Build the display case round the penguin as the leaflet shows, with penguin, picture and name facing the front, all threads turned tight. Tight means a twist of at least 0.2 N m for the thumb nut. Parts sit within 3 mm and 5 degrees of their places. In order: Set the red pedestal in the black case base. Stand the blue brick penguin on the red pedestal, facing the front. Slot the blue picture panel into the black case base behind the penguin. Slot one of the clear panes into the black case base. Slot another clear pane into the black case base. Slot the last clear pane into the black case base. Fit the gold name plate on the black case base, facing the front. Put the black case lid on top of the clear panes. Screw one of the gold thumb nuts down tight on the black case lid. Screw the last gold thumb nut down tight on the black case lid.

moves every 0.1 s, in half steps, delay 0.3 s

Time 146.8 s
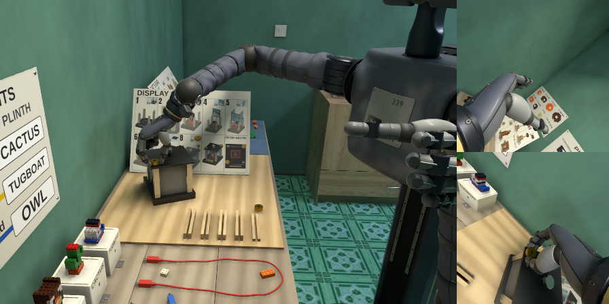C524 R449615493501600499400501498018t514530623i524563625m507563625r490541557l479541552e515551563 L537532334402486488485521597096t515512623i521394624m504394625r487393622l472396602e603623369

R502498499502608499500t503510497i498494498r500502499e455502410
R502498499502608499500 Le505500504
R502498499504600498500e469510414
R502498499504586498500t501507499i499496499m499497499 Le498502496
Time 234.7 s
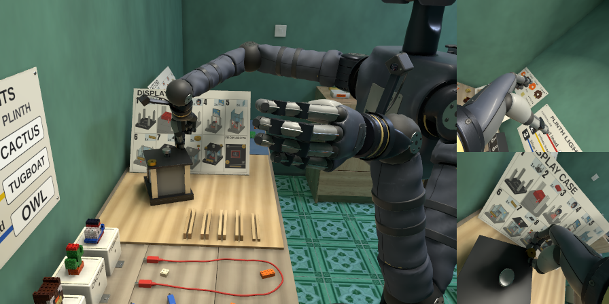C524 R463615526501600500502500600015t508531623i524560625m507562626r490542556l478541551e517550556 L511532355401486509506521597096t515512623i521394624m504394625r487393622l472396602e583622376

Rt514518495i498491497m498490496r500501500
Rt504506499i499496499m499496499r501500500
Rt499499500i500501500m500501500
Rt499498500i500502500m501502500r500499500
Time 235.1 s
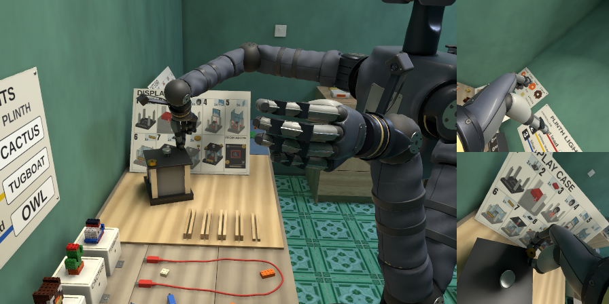C524 R463615526501600500502500600016t509531624i524561626m507562626r490543556l478542550e517550555 L511532355401486509506521597096t515512623i521394624m504394625r487393622l472396602e583622376

R499500498t501497500i500503500m501503500
Rt501496500i500504500m501504500
Rt504494500i500508499m500506499r500499502l501498502
Rt505496500i500506499m499505499r500499506l501498505
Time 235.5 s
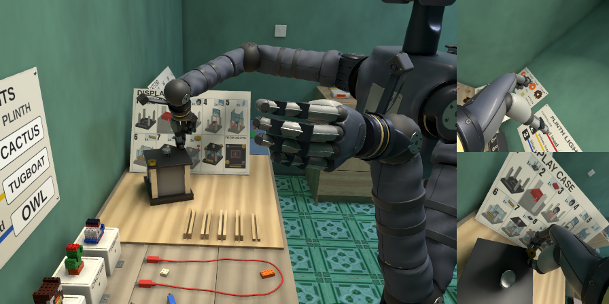C524 R463615526501600500503500600021t507529624i524563626m507565626r490542556l478542550e517550555 L511532355401486509506521597096t515512623i521394624m504394625r487393622l472396602e583623376

Rt505498501i500503500m499502500r500499505
Rt504500501m499500500l500499506
Rr500501504
Rl500500504
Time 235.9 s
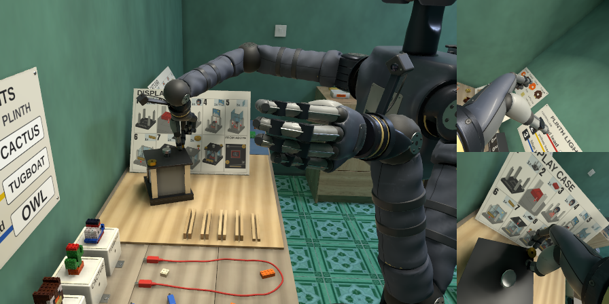C524 R463615526501600500503500600032t512523624i524570625m507571625r490541561l479540554e517550555 L511532355401486509506521597096t515512623i521394624m504394625r487393622l472396602e583623376

hold
Rr500500502
hold
Rr500499501
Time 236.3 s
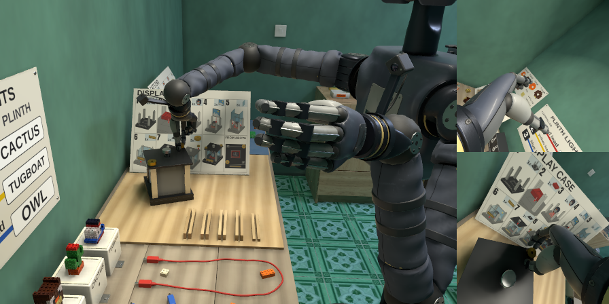C524 R463615526501600500503500600031t515524625i524570626m506570625r490542565l478539560e517550555 L511532355401486509506521597096t515512623i521394624m504394625r487393622l472396602e583623376

R500498500498488501500
R500498500499472503500
R500498500501448502500e518484533
R500498500500428500500
R503498501500424500500
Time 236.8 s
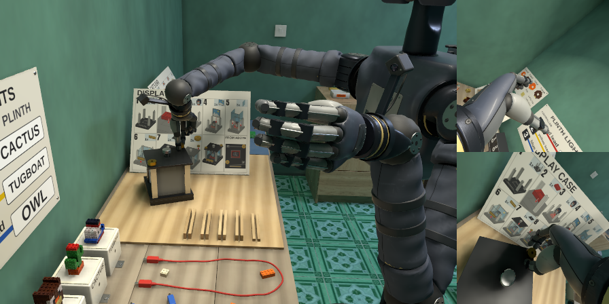C524 R463615526500600500493500600031t515524625i524570626m506570625r490541566l478539560e518550557 L510532355401486509506521597096t515512623i521394624m504394625r487393622l472396602e583623376

R503500501500432500500
R500500500500454500500
R500500500500476500500
R500500500498490501500
